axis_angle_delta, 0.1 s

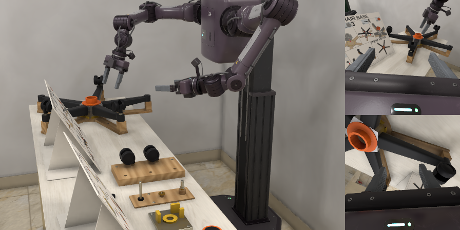R 536 -185 194, 32 3 -95, -62 76 -19, 66. L 379 240 280, 61 -78 -15, -79 -61 -2, 110. Base. Camera 847 1939 735, -26 -91 -31, -96 28 0

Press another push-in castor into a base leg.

right position: 0.0 0.1 0.0
left position: 0.0 0.1 0.0; rotation: -0.88 -0.42 -0.24 0.1
base: -0.8 4.3 -1.4
